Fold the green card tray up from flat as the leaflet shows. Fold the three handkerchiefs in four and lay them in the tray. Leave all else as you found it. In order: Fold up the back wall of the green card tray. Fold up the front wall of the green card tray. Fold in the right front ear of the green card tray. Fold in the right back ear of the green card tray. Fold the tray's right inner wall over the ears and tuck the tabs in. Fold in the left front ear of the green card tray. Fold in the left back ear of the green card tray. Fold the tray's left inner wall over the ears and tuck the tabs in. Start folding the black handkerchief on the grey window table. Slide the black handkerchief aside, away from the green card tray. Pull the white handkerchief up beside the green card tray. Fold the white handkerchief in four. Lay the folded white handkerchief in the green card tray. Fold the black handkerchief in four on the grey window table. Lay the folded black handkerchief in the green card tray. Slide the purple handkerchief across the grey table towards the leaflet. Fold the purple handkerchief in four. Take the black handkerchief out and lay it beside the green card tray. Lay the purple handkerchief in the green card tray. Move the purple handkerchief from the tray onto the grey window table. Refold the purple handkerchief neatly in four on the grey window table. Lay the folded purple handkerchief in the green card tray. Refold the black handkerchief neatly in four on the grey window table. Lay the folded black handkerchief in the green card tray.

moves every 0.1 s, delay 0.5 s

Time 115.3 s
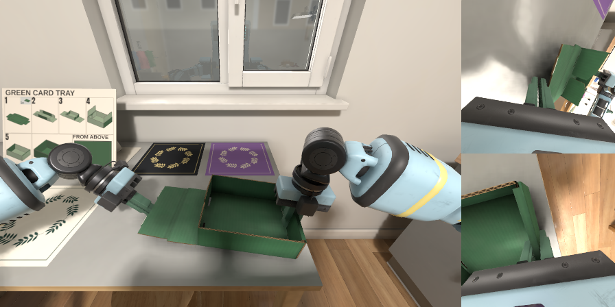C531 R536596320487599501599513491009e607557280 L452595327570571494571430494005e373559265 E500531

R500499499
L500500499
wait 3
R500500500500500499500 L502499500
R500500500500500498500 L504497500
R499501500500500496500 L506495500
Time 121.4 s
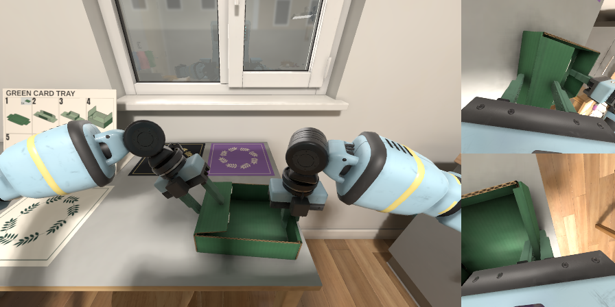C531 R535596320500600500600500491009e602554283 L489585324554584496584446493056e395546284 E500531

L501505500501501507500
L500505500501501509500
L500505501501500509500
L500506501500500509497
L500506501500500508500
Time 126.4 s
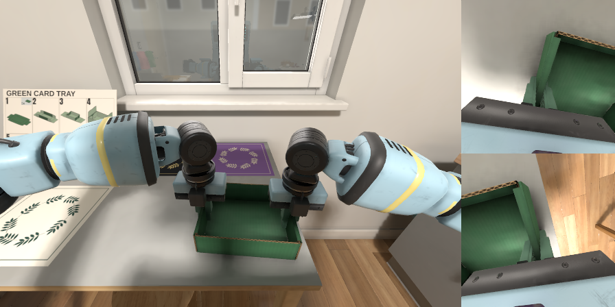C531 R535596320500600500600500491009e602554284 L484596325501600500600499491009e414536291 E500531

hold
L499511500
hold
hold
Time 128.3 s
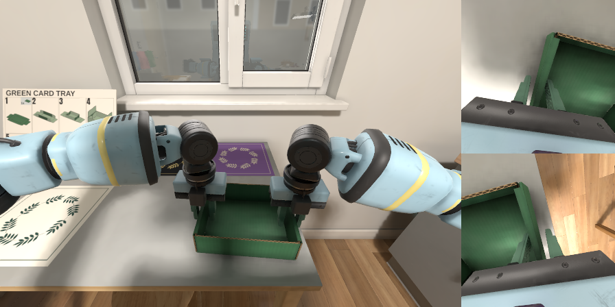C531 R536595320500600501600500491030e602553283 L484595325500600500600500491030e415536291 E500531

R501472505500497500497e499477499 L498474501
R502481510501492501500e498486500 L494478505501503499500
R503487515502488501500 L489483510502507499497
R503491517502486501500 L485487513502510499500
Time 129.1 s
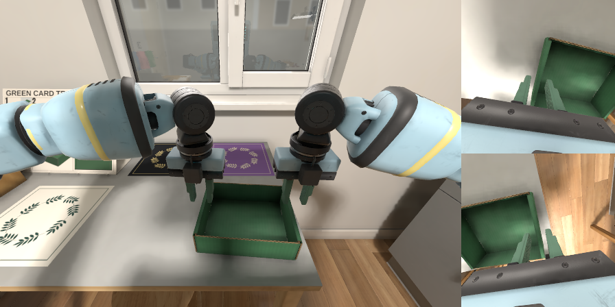C531 R536576322499600501600501497030e601539284 L483579326500600501599500489030e414527289 E500531

R504492517502486501500 L482490515502511498496
R504492517503486502500 L482490514503511498500
R503493517503486502497 L483490514503510499500
R503494514502489501500 L487492512502508499500
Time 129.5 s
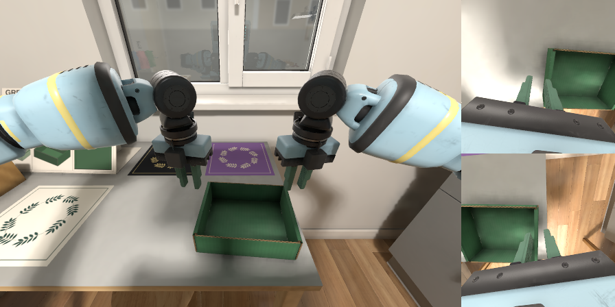C531 R537572329497600504599502516024e600538284 L477574331503600504597498476025e410526287 E500531

R502496510502492500500 L491495509502506499500e496496497
R502498505 L495498504e497497498
hold
R500500500500500500500 L500500500500500500500
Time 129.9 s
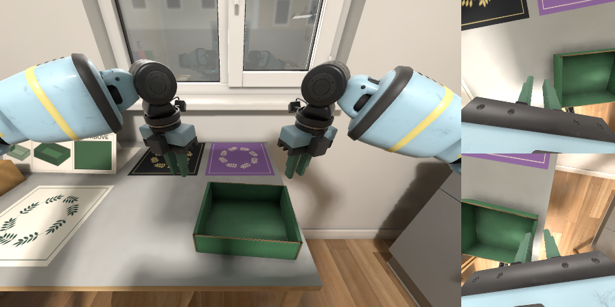C531 R539568337493600507592503539023e598537285 L468569338507600507591497458021e406527286 E500531

hold
hold
B504504500
B511511500
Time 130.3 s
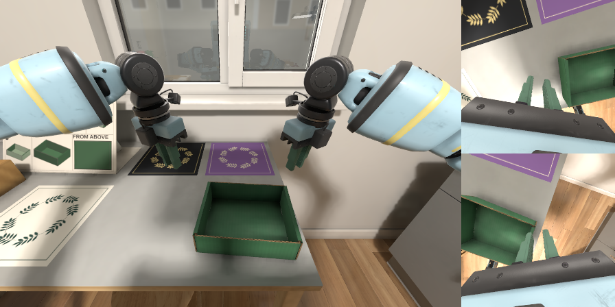C531 R540567342491599509586503550020e597537285 L464567342509599509587497450021e404526285 E500531

B519520500
B525526500
B529530500
B530532500
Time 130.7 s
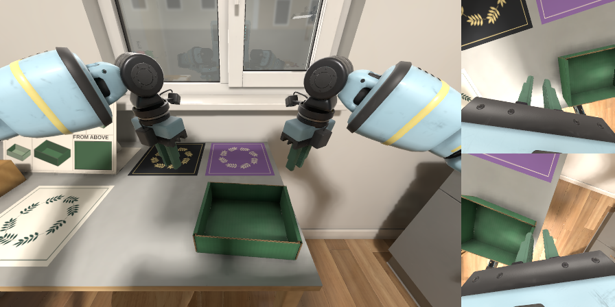C531 R540567342491599509586503550020e597537285 L464567342509599509586497450021e404526285 E500531

B529531500
B527528500
B523522500
B516516500
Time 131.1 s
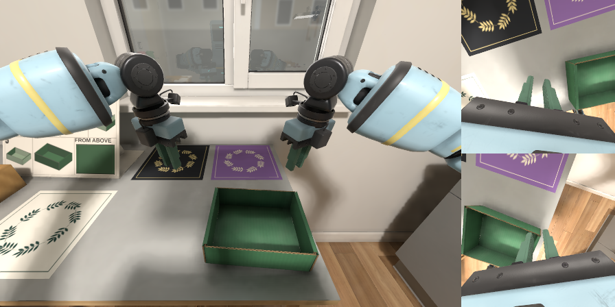C531 R540567342491599509586503550020e595537287 L464567342508599509587497450021e402526287 E500531

B508508500
hold
hold
hold
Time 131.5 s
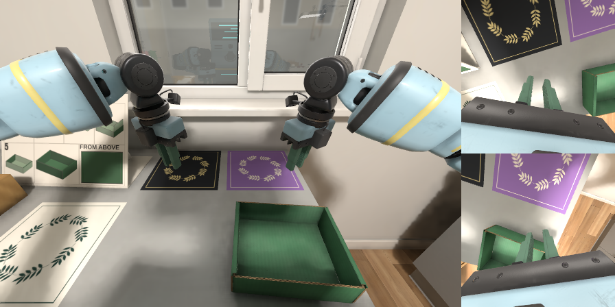C531 R540567342492599509586503550020e596537287 L464567342509599509587497450021e403526286 E500531

hold
hold
hold
hold
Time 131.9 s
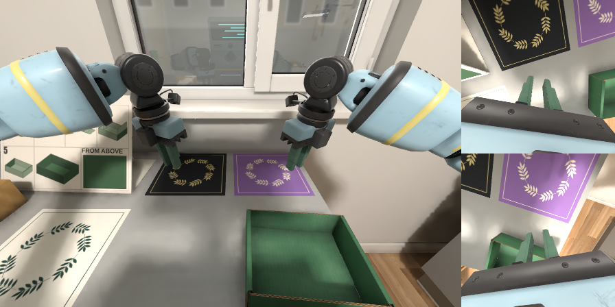C531 R540567342492599509586503550020e597537285 L464567342509599509586497450021e404526285 E500531

E500509
E500530
E500551
E500558
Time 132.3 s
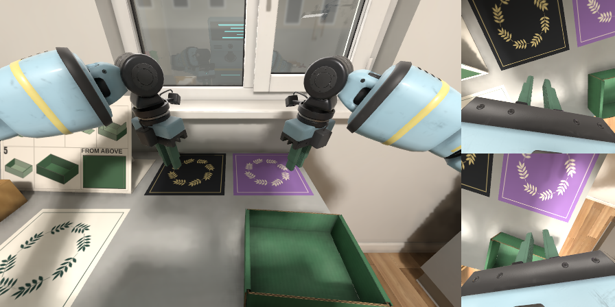C531 R540567342491599509586503550020e597537285 L464567342509599509587497450021e404526285 E500531

E500543
hold
hold
hold
hold
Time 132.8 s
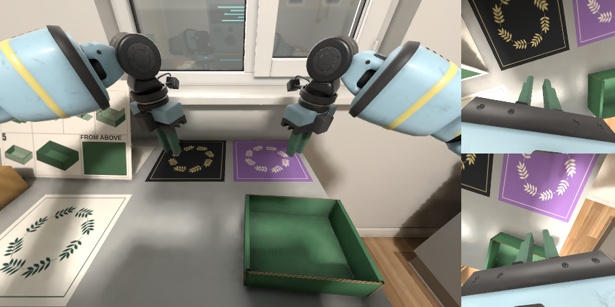C537 R540565342491599509586503550020e597535286 L464565343509599509586497450021e404524286 E500537

hold
hold
R496501501501497499500 L498502501501503501500
R491503502502493498497 L495504502501506502497
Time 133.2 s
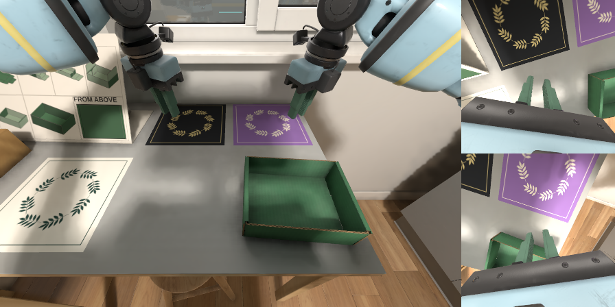C545 R540562344491599509586503550020e597532287 L464562344509599509586497450021e404521287 E500545

R485505503502490497500 L491507503502509503500
R481506503503487496500 L489509504503512503496
R479507503504485496500 L488509504503514504500
R479507504504485496497 L488509504503514504500
R479507504503486496500 L489509505504513504500
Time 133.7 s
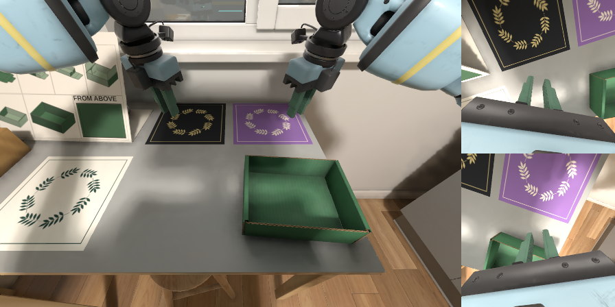C546 R540562344492599509586502552020e596532288 L464562344508599510586498448021e404521287 E500546

R479506504503486496500 L489509505504513504497
R479506503504486496500 L488509504503513504500
R479506504504485496496 L488509504503513504500
R479507504503485496500 L489509505503514504500e493501496
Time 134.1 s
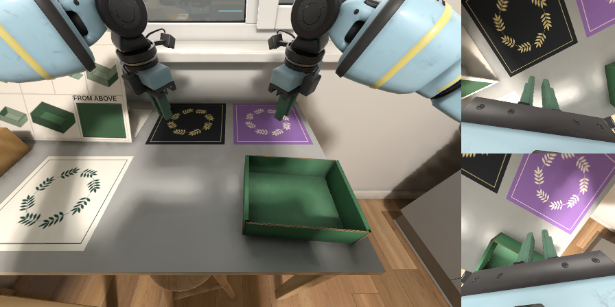C546 R531565345495599513573494569014e591532290 L459566346505599512574505433016e401523287 E500546

R479507504504486496500e483498504 L488510505503514504497
R480506503504486496500e486496502 L488509504503513504500
R479505504504486496500 L489508504503513504500
R479507504503486496500 L489509505504513503500
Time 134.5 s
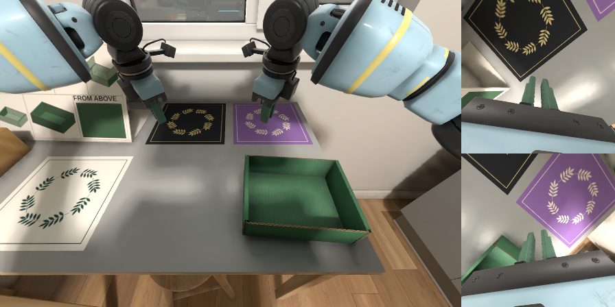C546 R523567347498599517558487580014e584532292 L455569348502599516561512421013e398525285 E500546

R479508504503485496503 L489510505503513503500
R479507504504485496500 L489509504503513504500
R479507504504486496494 L489509504503513504503
R478512505503487497500 L489511505504514504503
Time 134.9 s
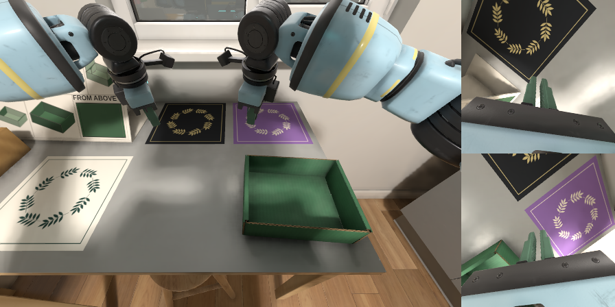C546 R513570349500597523535479591010e576532294 L449573350500598521540519410009e395526284 E500546

R478517506503490497500 L489513505503513504495
R477524507502494498500 L490516505502510503500
R477528508 L492519505502507502500
R481525507 L494521505501504501500
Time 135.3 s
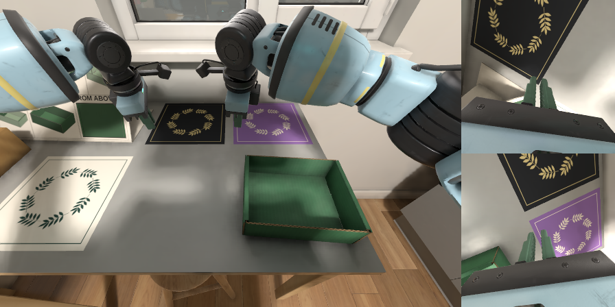C546 R504573351501596528513472595012e569533295 L444577352500597526520526405009e391529282 E500546

R486520506 L497520504
R493511503 L500512502
hold
hold
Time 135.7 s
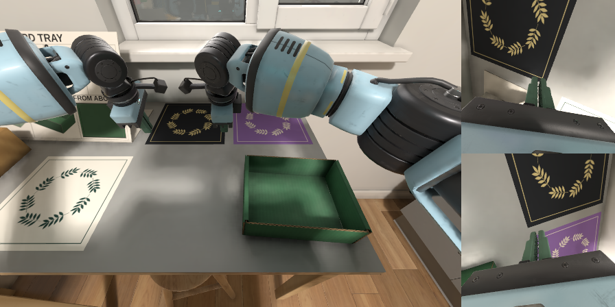C546 R494582353500595531500469595004e560536295 L440584354500595530502530405004e388532281 E500546

hold
hold
hold
hold
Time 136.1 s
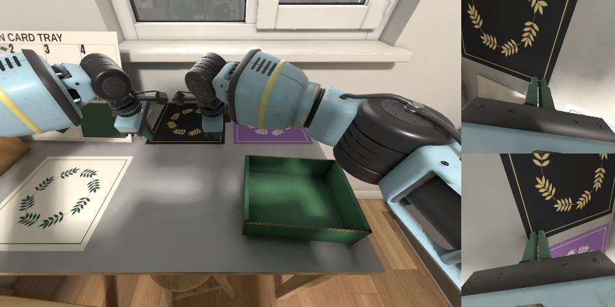C546 R489589355500595531500469595004e552541295 L439590356500595530500530405004e388536281 E500546

R500501500 L500501500
L500502500
R500502500
L500502500
R500501500 L500502500
R500502500 L500502500
hold
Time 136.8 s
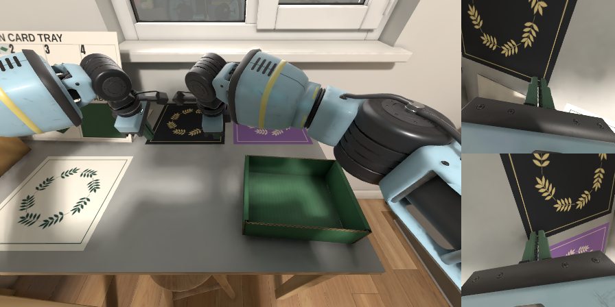C546 R489589356500595531500469595004e552541295 L439591356500595530500530405004e388536281 E500546

R500501500 L500501500
hold
hold
hold
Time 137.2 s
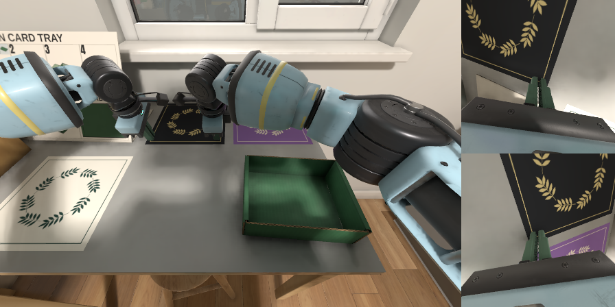C546 R489589356500595531500469595004e552541295 L439591356500595530500530405004e388536281 E500546

R500501500 L500501500
R500503500 L500503500
R500504500 L500504500
R500503500 L500503500
R500502500 L500502500
R500502500 L499502500
R500502500 L499502500
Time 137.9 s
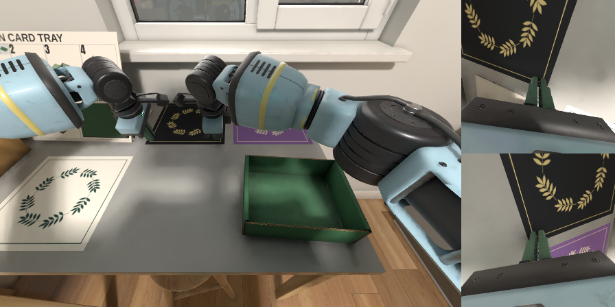C546 R489590356500595531500469595004e552542295 L439592356500595530500530405004e388537281 E500546

R500502500 L500502500
R500502500 L500503500
R500502500
R500502500
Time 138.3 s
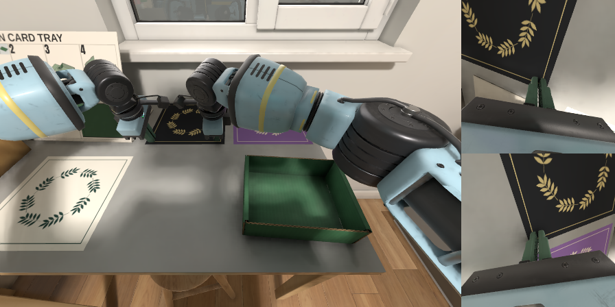C546 R489591356500595531500469595004e552542295 L439593356500595530500530405004e388537281 E500546

hold
hold
R500502498 L500502498
R500502495 L500502494
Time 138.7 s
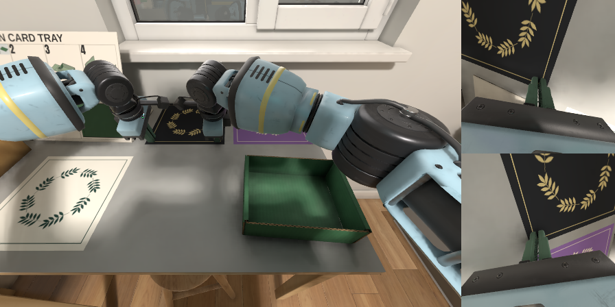C546 R489592356500595531500469595004e552543295 L439593356500595531500531405004e387538281 E500546

R501502490 L501502489
R501502485 L501502485
R501502482 L501502482
R501502482 L501502482
R502502482 L501502482
R501502481 L501503481
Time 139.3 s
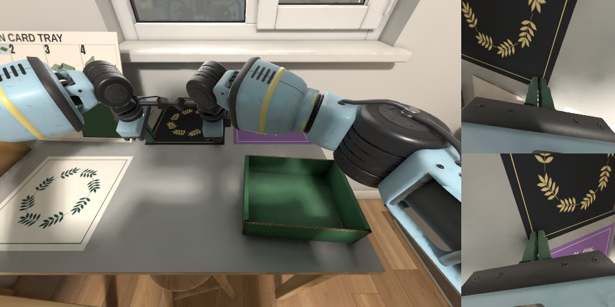C546 R489592355500595531500469595004e553543295 L439593355500595531500531405004e387538280 E500546

R501502481 L501502481
R501502481 L501502481
R502502482 L502503481
R502502482 L502503481
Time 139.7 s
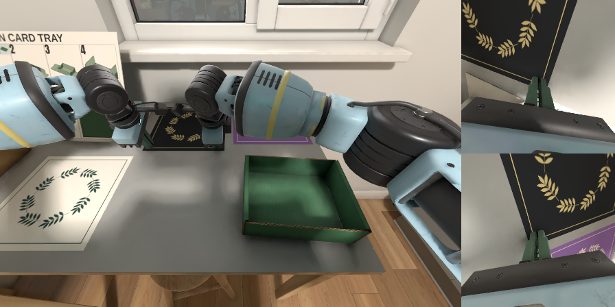C546 R489592348500595531500469595004e558543296 L439593348500595531500531405004e383538277 E500546

R501502481 L502503481
R501502481 L501503481
R501502482 L501503480
R502502482 L501503481
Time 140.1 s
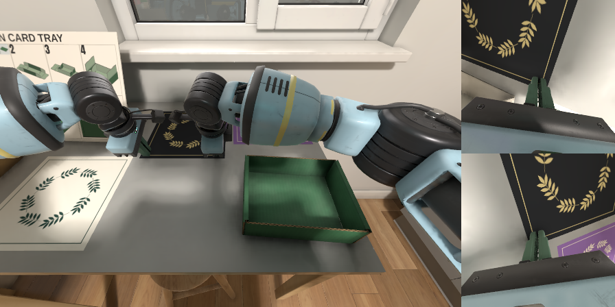C546 R490592340500595532500468595004e562544296 L440593340500595531500531405004e379538274 E500546

R502502481499500500500 L501502481
R501502481 L501503481
R501502481 L501502481
R501502482 L501502481
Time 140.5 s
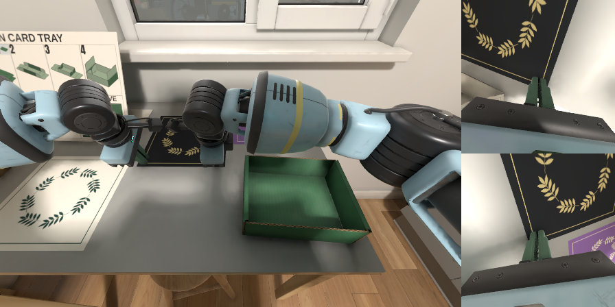C546 R490592332500595531500469595004e565544296 L440593332500595531500531405004e376538271 E500546

R502502482500500500500 L502502481
R502502481 L502502481
R501502481 L501502481
R501502482 L501502481
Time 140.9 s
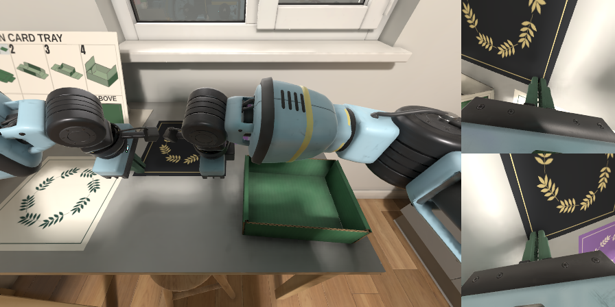C546 R491592325500595531500469595004e567545296 L441593325500595531500531405004e373538268 E500546

R501502484 L501502483
R501502487 L501502487
R501502491 L501502491
hold
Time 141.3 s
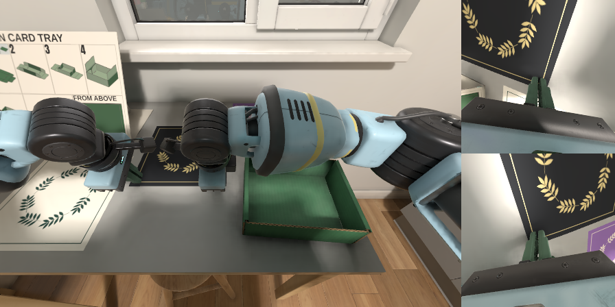C546 R491592317500595531500469595004e568546295 L441593317500595531500531405004e371539266 E500546

hold
hold
R500497502 L499497502
R500492506498500500511 L499493506499500500510
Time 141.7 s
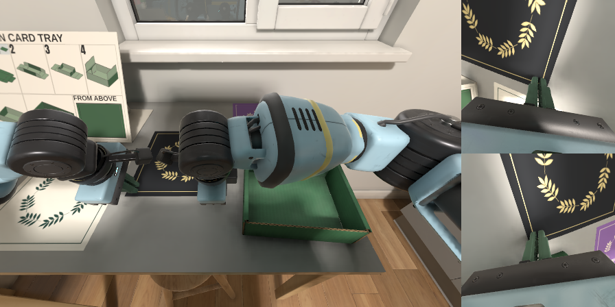C546 R492592309500595532500468595004e568546295 L442593309500595531500531405004e369539263 E500546

R500489513495500500500 L500490513495500500500
R501491520490500500521 L500491520490500500516
R501494525487500500500 L500494524487500500500
R501497526487500500512 L499497525487500500512
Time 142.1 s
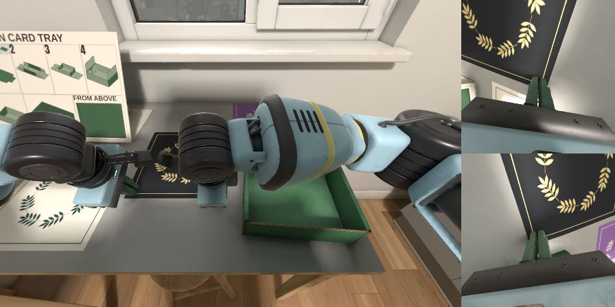C546 R492592308500595531500469595004e568546295 L442593308500595531500531405004e369539263 E500546

R500497525487500500500 L499498526487500500500e518496519
R501498526488500500505 L499499526488500500505e521495520
R501502527492500500500 L499501527492500500500
R501505526496500500500 L499505527496500500500
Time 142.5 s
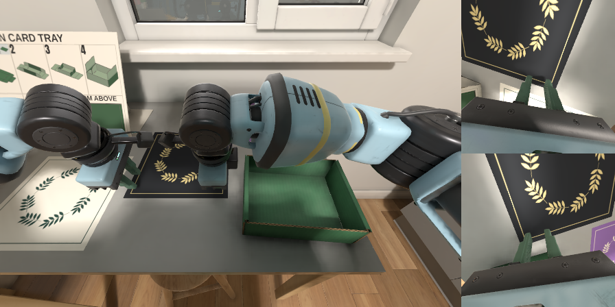C546 R492588315500598521500479598026e568545295 L442589315500598521500521402026e372537266 E500546

R500507521 L499507521
R500506515 L499506515
R500503508 L499503508
R500501503500500500503 L500501502500500500503
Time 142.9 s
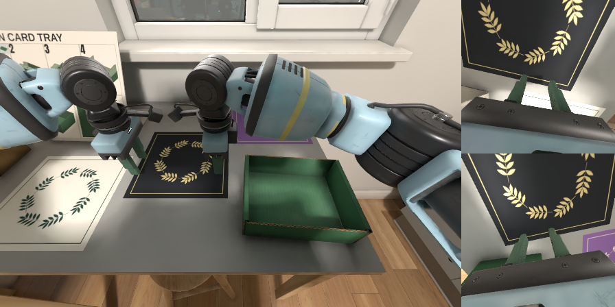C546 R492587326500600502500498600043e563545296 L441588326500600502500502400043e380536275 E500546

L500500500
hold
hold
hold
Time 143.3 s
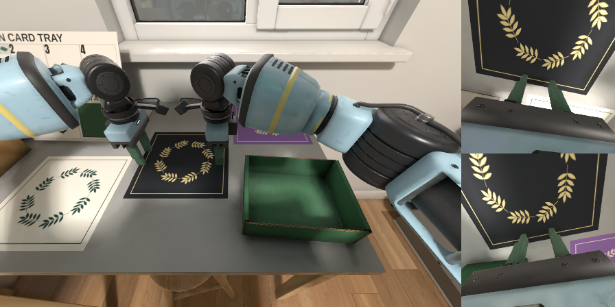C546 R492589334500600500500500600043e558545295 L441591334500600500500500400043e386537280 E500546

R501503499 L500503500
R503509498 L501509500
R503511498 L501512500
R502508499 L501509500
R501505500 L500505500
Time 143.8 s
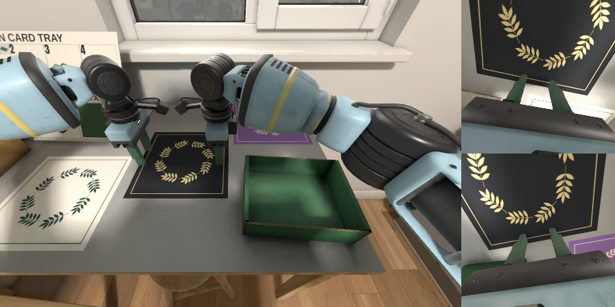C546 R492590335500600500500500600046e558545296 L441591335500600500500500400046e387537280 E500546

R500505500500500500497 L500505500500500500497
hold
R500504501
L500504500
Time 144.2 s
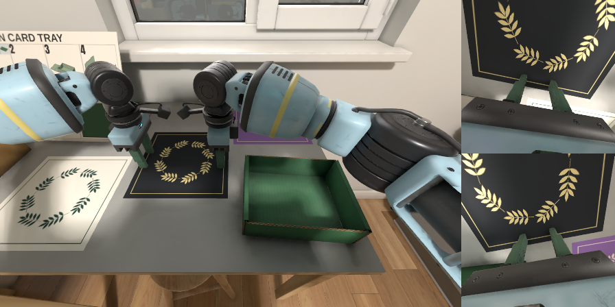C546 R493593334500600500500500600046e559547296 L441594335500600500500500400046e387539280 E500546

R500503501
R501503501501500499495 L500504500500500500495
hold
hold
hold
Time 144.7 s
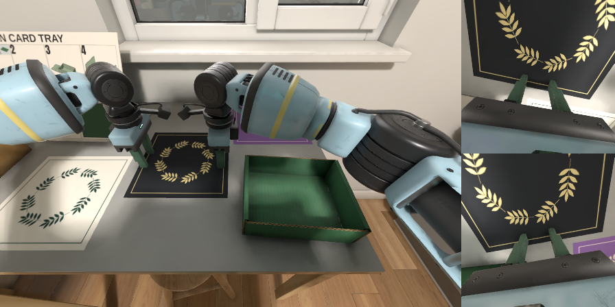C546 R493593334499600500500500600043e559548296 L442594335500600500500500400043e387539281 E500546

R500504501500500500496 L499503500500500500494
hold
R500504502500501500497 L499504501
hold
R501503501500500499495 L500504501500500500495
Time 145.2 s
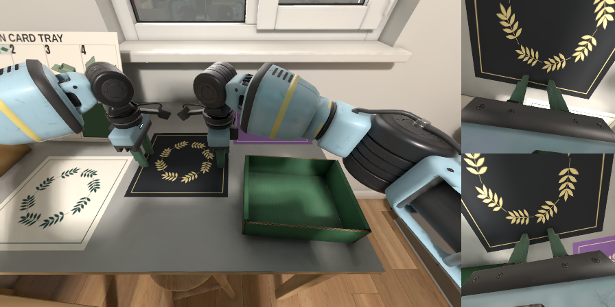C546 R493593334500600500500500600038e559547296 L442594335500600500500500400038e386539280 E500546

hold
R500504501
hold
R500504501500500500494 L499504500500500500494
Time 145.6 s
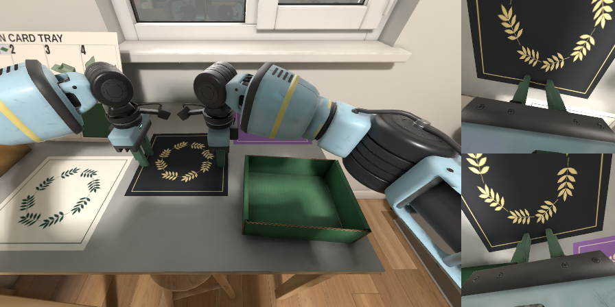C546 R493593334500600500500500600032e559548296 L441594335500600500499500400032e386539280 E500546

hold
hold
hold
R501503501500500500494 L499504501500500500494
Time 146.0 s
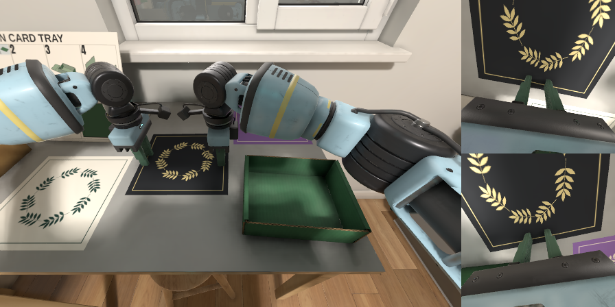C546 R493593334500600500500500600027e559548296 L442594335500600500499500400027e386539280 E500546

hold
R500504501
hold
R500504501500500499495 L500504501500499500494
hold
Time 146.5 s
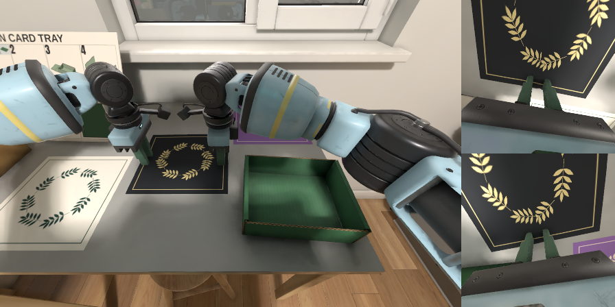C546 R493593334500600500500500600021e559548296 L442594335500600500499500400022e386539280 E500546

hold
hold
R500503501500500500496 L499504500499500500497
hold
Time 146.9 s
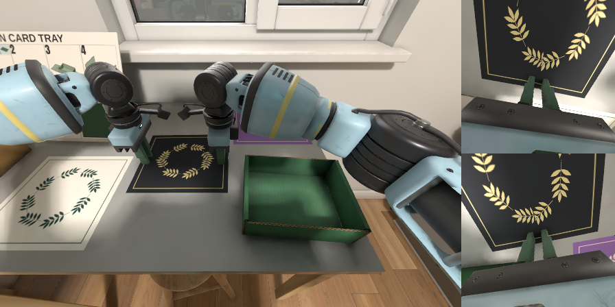C546 R493593334500600500500500600011e559548296 L441594335500600500499500400010e386539280 E500546

R501504501500500500504 L500504500500500500504
hold
R500504501500500500495 L499504500500500500495
hold
hold
